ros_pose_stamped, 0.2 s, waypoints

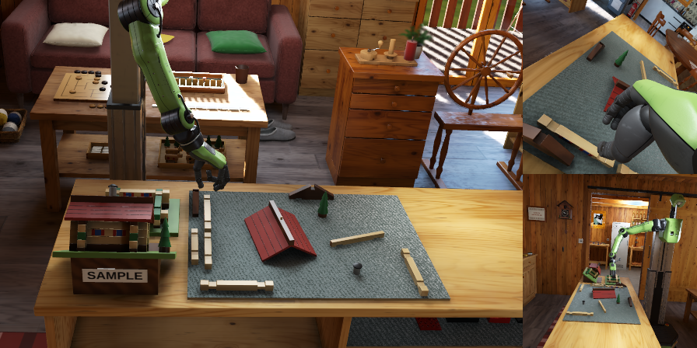R 161 -568 125, -8 1 -100, 100 2 -7, 26, tips 15 26 124, 23 67 125, 7 67 125, -10 41 66. Base. Camera 98 -2123 1036, 12 87 -49, 99 -9 8
pose: {position: {x: 0.1605, y: -0.5681, z: 0.1246}, orientation: {x: -0.699, y: -0.714, z: 0.022, w: 0.031}}
gripper: {position: 0.0262}
thumb: {thumb_x: 0.0149, thumb_y: 0.0262, thumb_z: 0.1240}
index: {index_x: 0.0233, index_y: 0.0675, index_z: 0.1251}
middle: {middle_x: 0.0065, middle_y: 0.0674, middle_z: 0.1250}
ring: {ring_x: -0.0097, ring_y: 0.0405, ring_z: 0.0663}
base: {forward: 0.0000, left: 0.0000, turn_left: 0.000}

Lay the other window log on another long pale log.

pose: {position: {x: 0.1613, y: -0.5691, z: 0.0761}, orientation: {x: -0.699, y: -0.714, z: 0.022, w: 0.031}}
gripper: {position: 0.0263}
thumb: {thumb_x: 0.0152, thumb_y: 0.0267, thumb_z: 0.1241}
index: {index_x: 0.0242, index_y: 0.0671, index_z: 0.1251}
middle: {middle_x: 0.0065, middle_y: 0.0675, middle_z: 0.1250}
ring: {ring_x: -0.0097, ring_y: 0.0407, ring_z: 0.0647}
base: {forward: -0.0005, left: 0.0000, turn_left: 0.001}
